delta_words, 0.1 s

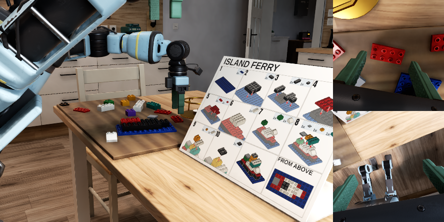R -5 -30 665, 0 100 0, 35 0 -94, 110. L 42 282 1154, 0 100 0, 23 0 -97, 72. Base. Camera 341, 0 25 97, 100 0 0

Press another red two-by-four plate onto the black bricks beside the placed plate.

R right 0 L left 2 down 22 away 1 tipaway 0 B500500500
